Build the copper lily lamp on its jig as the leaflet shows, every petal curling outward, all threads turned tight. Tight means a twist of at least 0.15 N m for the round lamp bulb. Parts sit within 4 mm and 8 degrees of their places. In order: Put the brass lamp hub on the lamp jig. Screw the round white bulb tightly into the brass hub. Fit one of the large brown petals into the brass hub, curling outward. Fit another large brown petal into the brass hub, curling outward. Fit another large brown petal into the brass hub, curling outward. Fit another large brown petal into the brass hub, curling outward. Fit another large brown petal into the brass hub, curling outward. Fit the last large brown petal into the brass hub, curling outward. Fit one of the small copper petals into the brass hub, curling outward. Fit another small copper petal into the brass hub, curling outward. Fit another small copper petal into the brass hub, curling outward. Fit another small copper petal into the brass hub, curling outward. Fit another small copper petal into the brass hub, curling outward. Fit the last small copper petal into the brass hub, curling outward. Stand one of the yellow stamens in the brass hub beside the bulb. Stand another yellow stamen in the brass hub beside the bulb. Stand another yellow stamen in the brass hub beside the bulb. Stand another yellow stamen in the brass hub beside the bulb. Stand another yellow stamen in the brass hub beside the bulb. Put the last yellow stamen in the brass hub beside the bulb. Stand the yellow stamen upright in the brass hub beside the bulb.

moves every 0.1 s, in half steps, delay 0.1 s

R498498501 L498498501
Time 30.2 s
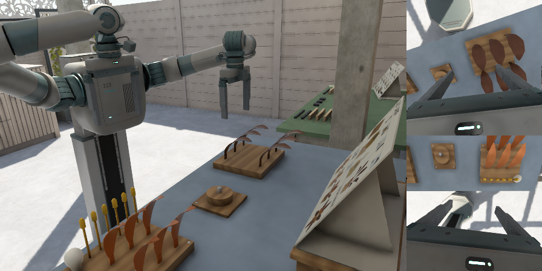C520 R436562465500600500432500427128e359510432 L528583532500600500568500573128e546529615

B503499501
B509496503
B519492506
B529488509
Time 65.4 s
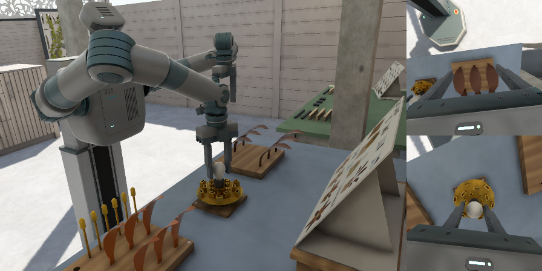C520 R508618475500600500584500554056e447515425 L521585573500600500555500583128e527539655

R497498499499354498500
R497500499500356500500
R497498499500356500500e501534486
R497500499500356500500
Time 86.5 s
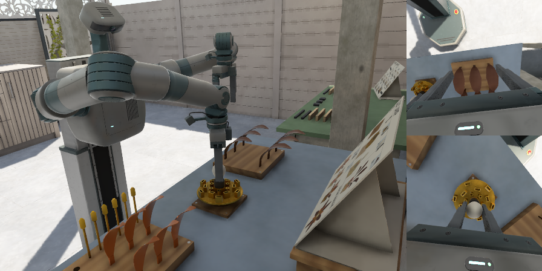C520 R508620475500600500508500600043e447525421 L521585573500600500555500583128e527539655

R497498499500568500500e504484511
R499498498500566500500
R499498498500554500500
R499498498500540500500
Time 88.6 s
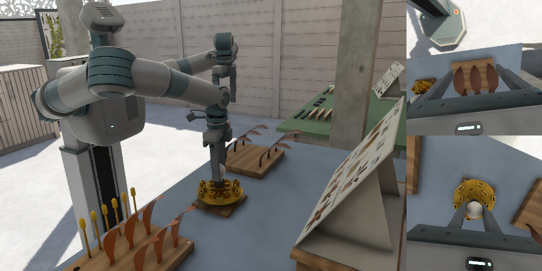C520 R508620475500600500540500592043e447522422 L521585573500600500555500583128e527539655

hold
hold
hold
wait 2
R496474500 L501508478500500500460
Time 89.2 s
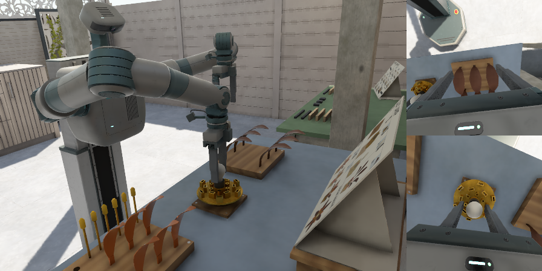C520 R508620475500600500540500592062e447522422 L521585573500600500555500583128e527539655

R496446500 L504520456500500500460
R491408494 L510536424500500500465
R484386482500496500500 L513550398500502500500
R466378460500482500500e439440476 L517564382
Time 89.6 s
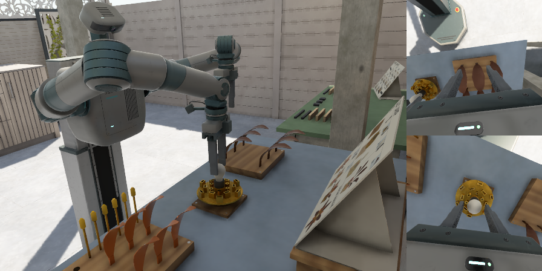C520 R507610475500600500540500592062e446519422 L523589566500600500555500583072e531539650

R448388438500464500500 L517576377
R438414425500440500500 L514588391e546522395
R436442422500418500500 L511596414
R441464426500404500500 L506596445
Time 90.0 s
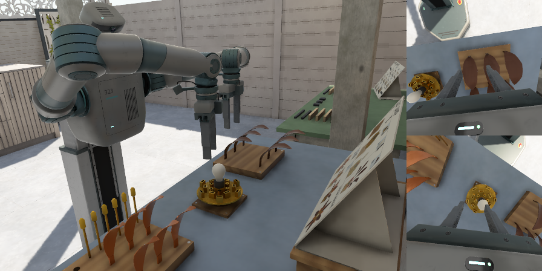C520 R500593465500600500519500598062e434510416 L526602547499600501556500583072e540541631

R445480433498396501500 L502588473
R447488436498394501500e441530452 L499570491
R448490438498392501500e443530455 L497552499
R448492438498392501500e441532456 L498530501
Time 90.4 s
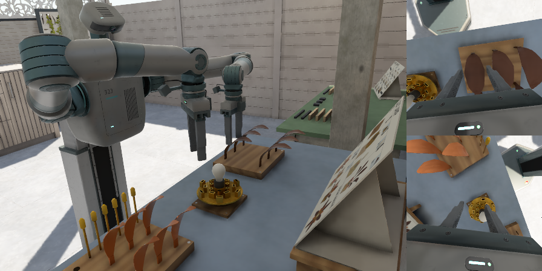C520 R491590454501600500462500592062e422514407 L527616542499600500556500583072e543547625

R448492438500392500500e440534459
R449494435500392500500e440534462
R450492437500392500500
R450492437498392501500
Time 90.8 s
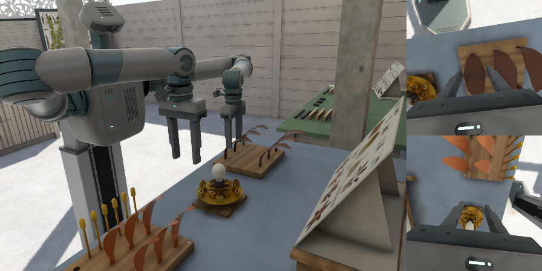C520 R483589443501600500416501553062e411519399 L527619542500600500556500583072e543549625

R449492439498392501500
R448492438498392501500e441528475
R450492437498392501500e439528476
R450494437498392501500e438526479
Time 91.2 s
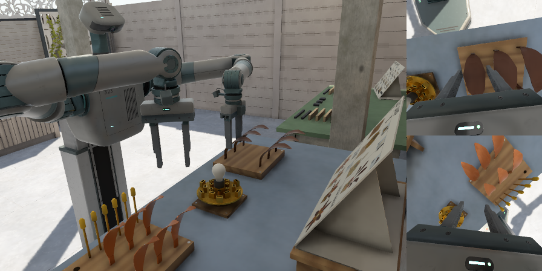C520 R475588433501600500400501495062e401524394 L527619542500600500556500583072e543549625

R450492437498392501500
R445492433500398500500
R443492429498406501500
R442492427500424500500
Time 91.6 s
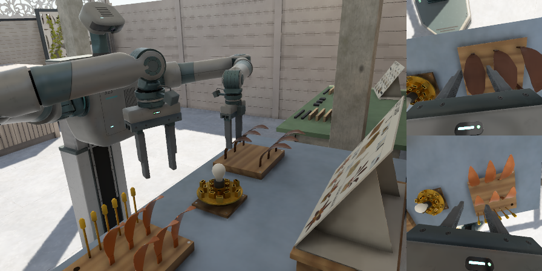C520 R467587422501600500420501440062e390528391 L527619542500600500556500583072e543549625

R444492431498442501500
R454492444498464501500e448510494
R464494459498480501500
R478496476
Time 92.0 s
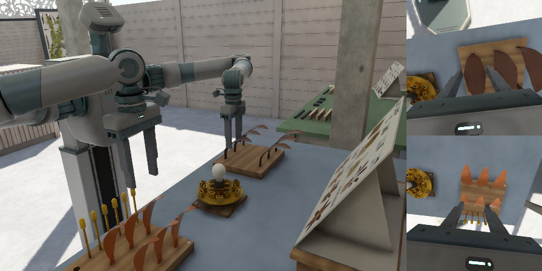C520 R459586411501600500443501418062e379533389 L527619542500600500556500583072e543549625

R488496488
hold
hold
hold
hold
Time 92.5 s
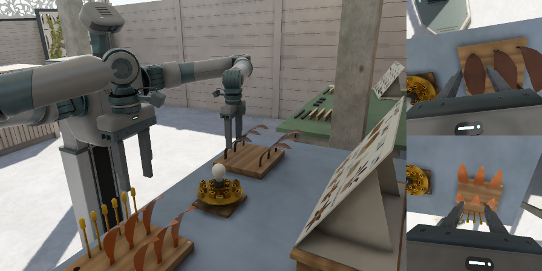C520 R457586409500600500445500417062e375533389 L527619542500600500556500583072e543549625

hold
R499498503
R500498504
hold
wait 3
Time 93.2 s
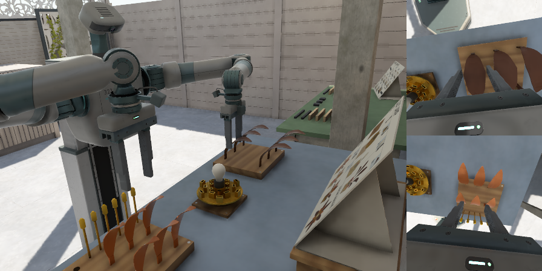C520 R457585409500600500445500417062e376533389 L527619542500600500556500583072e543549625

L498498501500502500460
L498498501500502500460
L498498501500500500460
L498500501500500500490
L498500501500500500490
L498500501500500500490
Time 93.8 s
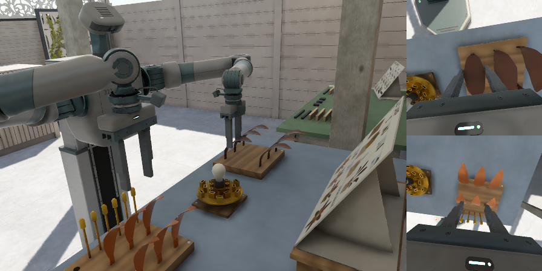C520 R457585409500600500445500417062e376533389 L527619542500600500556500583061e543549625

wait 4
L498474501
L498446501
L500404493
L499378479e501436471
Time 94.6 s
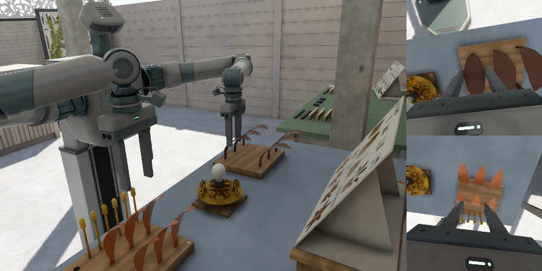C520 R457586409500600500445500417062e376533389 L527616542500600500556500583061e543548625

L501370448e508426439
L501378417501500497500
L502404384
R498500501 L502430361
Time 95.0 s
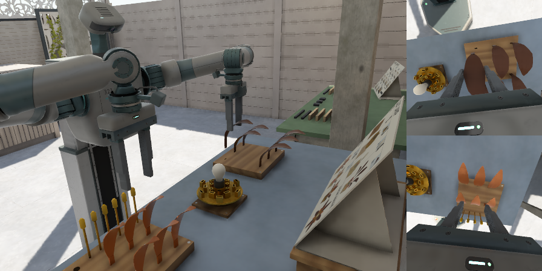C520 R457585409500600500445500417062e376532389 L527596535500600500556500583061e544537618

L503458346499498498500e507466342
L504478341e500476341
L505492338e492486344
L505498338
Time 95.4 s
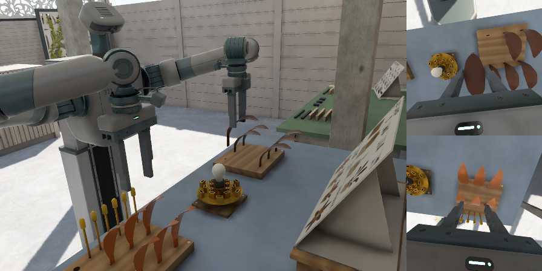C520 R457586409500600500445500417062e376532389 L528587511500600501556499583061e546530593

L505504338497500495500
L505510338
L506516344
L505524354
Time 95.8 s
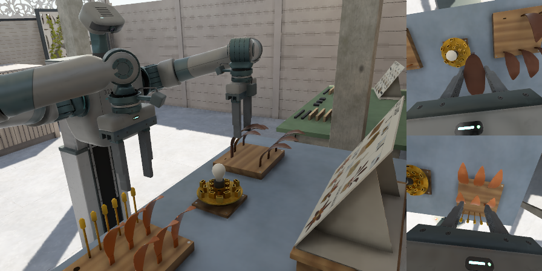C520 R457586409500600500445500417062e376532389 L529588484501600501555499583061e542529567

L506534379
L505546408
L505548446
L503544475
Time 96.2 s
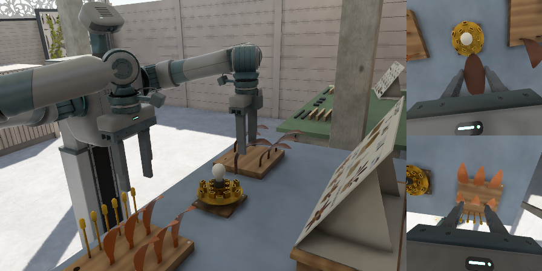C520 R457586409500600500445500417062e376532389 L530593463502600501555499583061e536532547

L501530495
hold
L499504503
hold
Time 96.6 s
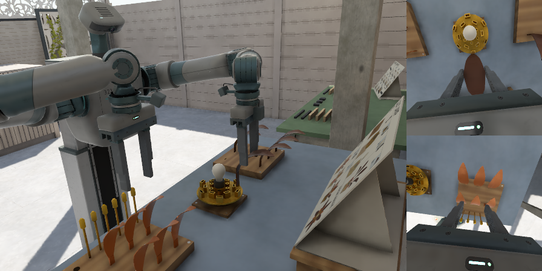C520 R457586409500600500445500417062e376532389 L530598459502600500555499583061e535536544

hold
hold
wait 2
L501498506
hold
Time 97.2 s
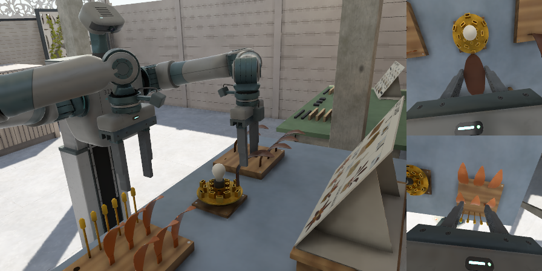C520 R457586409500600500445500417062e376532389 L530599459502600500555499583061e535536544

hold
hold
hold
L498500504500498500500
L498504504498498501500
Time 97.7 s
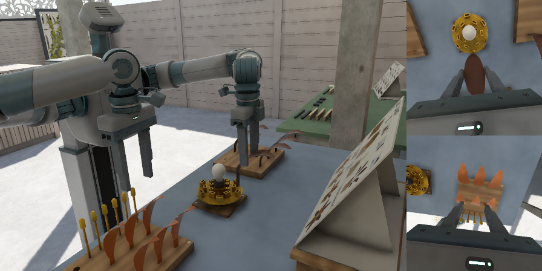C520 R457586409500600500445500417062e376532389 L531599459502600500555499583061e535536545

L498508504
L499510505498498501500
L499512505
L500514504
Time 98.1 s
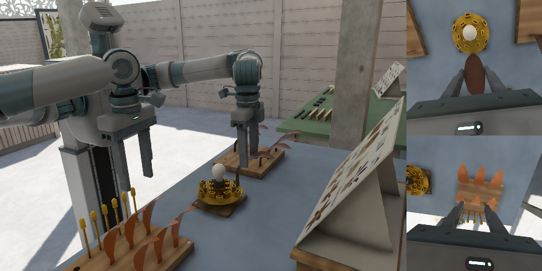C520 R457586409500600500445500417062e376532389 L530600460502600499554500584061e536537545

L499514503
L499512503
L499510503
L499510503
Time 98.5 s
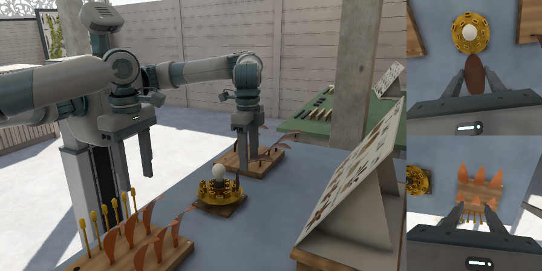C520 R457586409500600500445500417062e376532389 L530603460502600499554500584061e536538545

L499512503
L499514503
L499514503
L499512503
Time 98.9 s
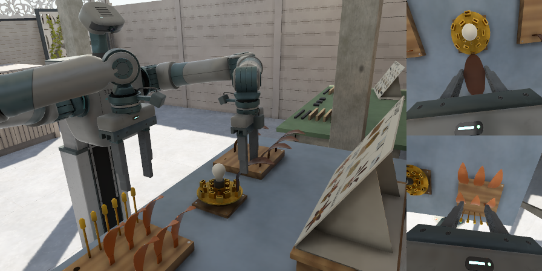C520 R457586409500600500445500417062e376532389 L530605460502600499554500584061e536540545

L499512503
L499512503
L499512503
L499508503
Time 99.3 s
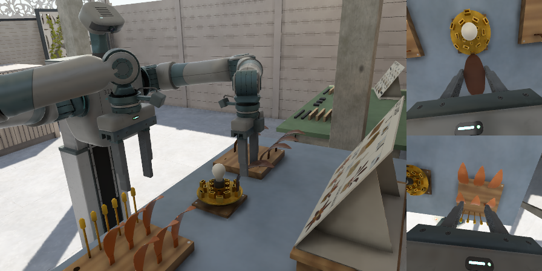C520 R457586409500600500445500417062e376532389 L530608460502600499554500584061e536541545

hold
hold
hold
L499498503499500498512
hold
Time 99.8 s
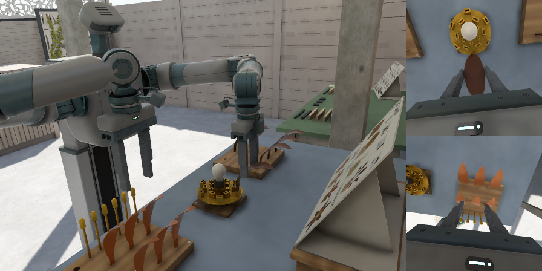C520 R457586409500600500445500417062e376532389 L530609460502600499554500584061e536542545

hold
hold
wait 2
L499474505e496482498
L500446507
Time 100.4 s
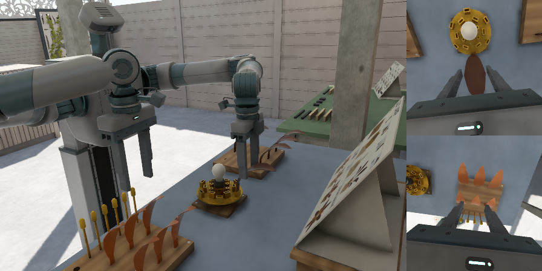C520 R457586409500600500445500417062e376532389 L530609460503600499554500584073e536542545

L510414524
L520400549
L540416586501500502500
L554446617501502502500
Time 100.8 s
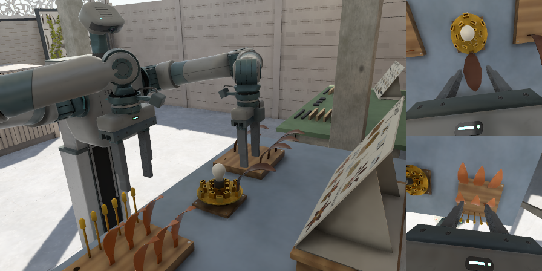C520 R457586409500600500445500417062e376533389 L532598462503600499554500584073e537535549

L565480638
L570504647501502502500
L568520648502502503500e534522638
L567530646e526524636
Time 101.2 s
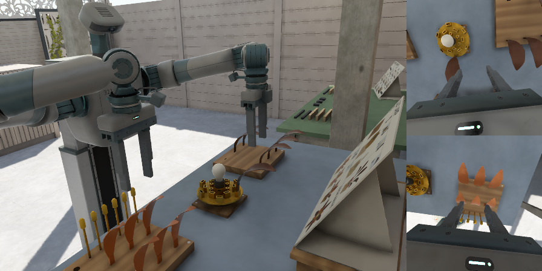C520 R457586409500600500445500417062e376533389 L542592482502600499555500584073e543533568

L566536645e519526631
L567546642
L561560629
L551576612501502502500
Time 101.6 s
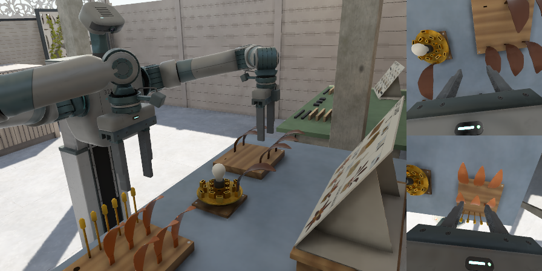C520 R457586409500600500445500417062e376533389 L553598505501600499556500583073e547537591

L533586574
L517588539
L504576514502500499500
L500556504
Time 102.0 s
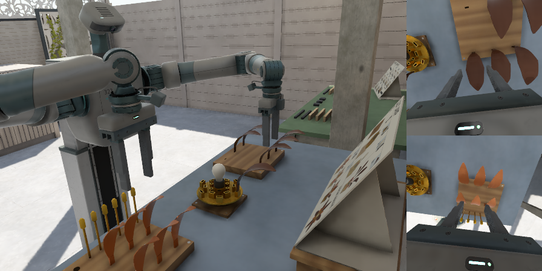C520 R457585409500600500445500417062e376533389 L560611520500600499556501583073e547545604

L498534501
hold
hold
hold
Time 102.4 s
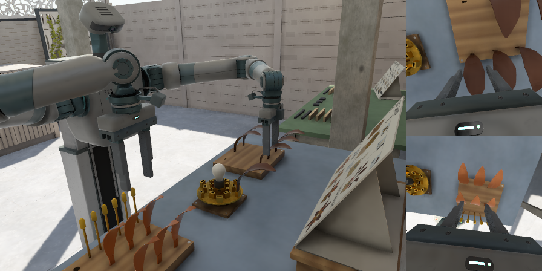C520 R457586409500600500445500417062e376533389 L560619520500600500556500583073e548549604

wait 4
L498498501
hold
hold
L498498501500500500460
L498498501500500500460
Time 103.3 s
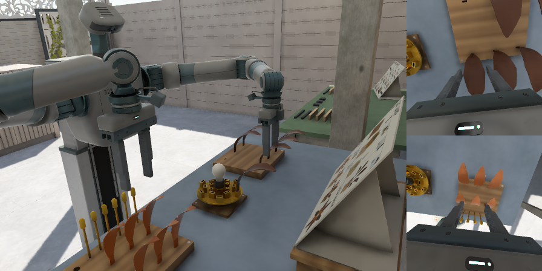C520 R457586409500600500445500417062e376533389 L560619520501600500556500583071e548549604

L498498501500500500460
L498498501500500500490
L498498501500500500490
L498498501500500500490
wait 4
L498474501
L498446501498498501500e499470494
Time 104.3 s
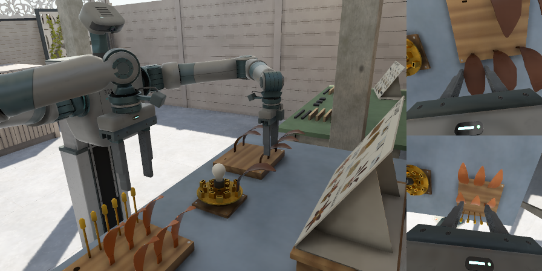C520 R457586409500600500445500417062e376533389 L560619520501600500556500583061e548549604

L495406499498490501500
L490380492500478500500
L477370477499456498500
L463376462499436498500
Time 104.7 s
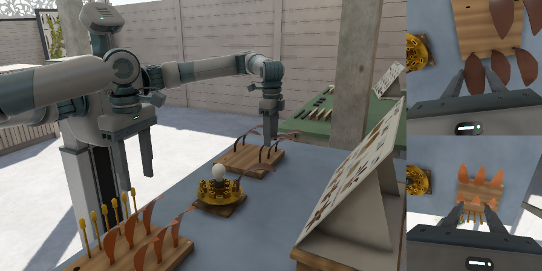C520 R457586409500600500445500417062e376533389 L559607519500600500552500585061e547543604

L445400440499422498500
L431426425499414498500e492442416
L421456412501412497500e490454403
L414480405501410497500e487462398
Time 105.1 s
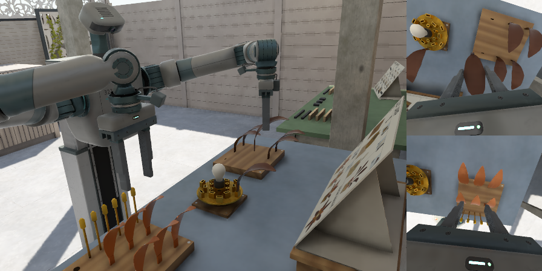C520 R457586409500600500445500417062e376533389 L552590511502600500515500599061e546532595

L413504406499416498500e486476392
L416518408499426498500
L430534423499448498500
L447546443498468501500
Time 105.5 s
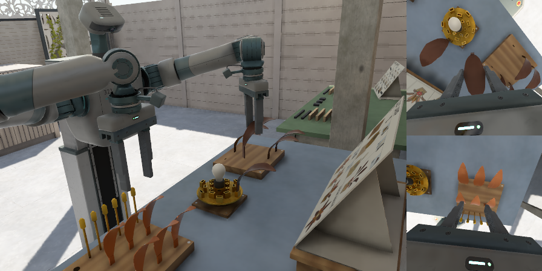C520 R457586409500600500445500417062e376532389 L539589495503600502468499595061e544527579

L467550469
L485544486498494501500
L493528497
hold
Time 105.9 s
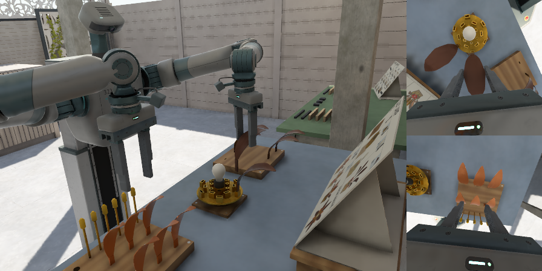C520 R457586409500600500445500417062e376532389 L532596487503600502455499589061e543530570

hold
hold
hold
hold
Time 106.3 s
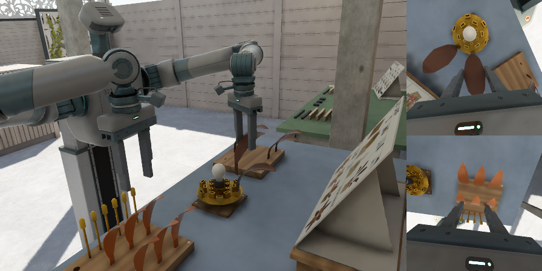C520 R457586409500600500445500417062e376532389 L531598487503600502455500589061e543531570

hold
hold
L500498504
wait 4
L498500504
L499506503
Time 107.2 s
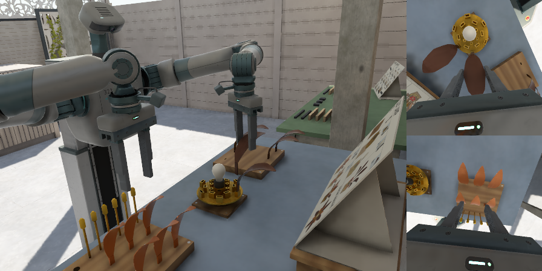C520 R457586409500600500445500417062e376532389 L532598487503600502455500589061e543531570

L499510503
L499512503
L499512503
L499512503
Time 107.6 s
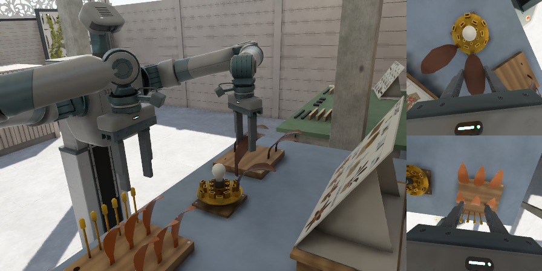C520 R457586409500600500445500417062e376532389 L532600487503600502455500589061e544532570

L499512503
L500512504
L500512504
L499512503
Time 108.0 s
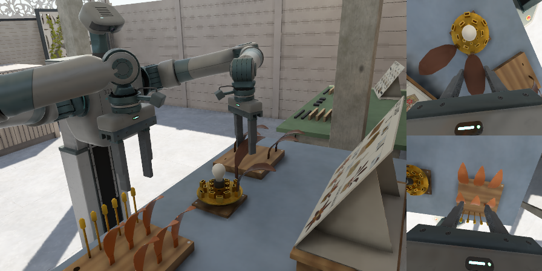C520 R457586409500600500445500417062e376532389 L532602487503600502455500589061e544533570

L499512503
L498512504
L498512504
L499514503
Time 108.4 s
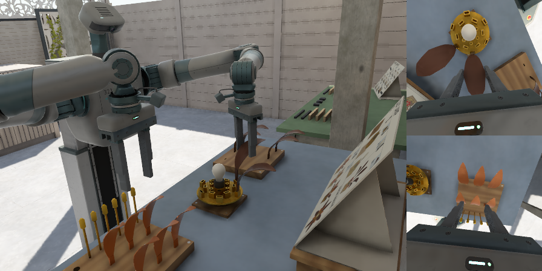C520 R457586409500600500445500417062e376532389 L532605487503600502455500589061e544534570

L499514503
L499512503
L499512503
L499510503
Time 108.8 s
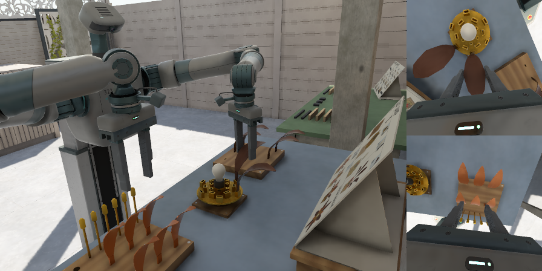C520 R457586409500600500445500417062e376532389 L532607487503600502455500589061e544536570

L499508503
L499504503
hold
hold
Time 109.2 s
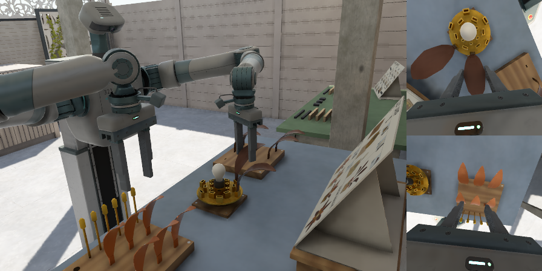C520 R457586409500600500445500417062e376532389 L532609487503600502455500589061e544537570

hold
L499498503500500500512
hold
hold
hold
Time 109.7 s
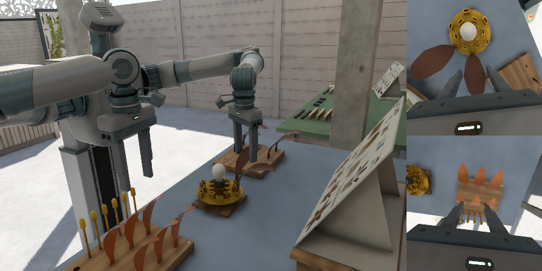C520 R457586409500600500445500417062e376532389 L532609487503600502455499589073e544537570

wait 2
L499474503
L499446505
L500408516500506500500e493450516
L501390537500512500500e494440536
L506398576498528501500
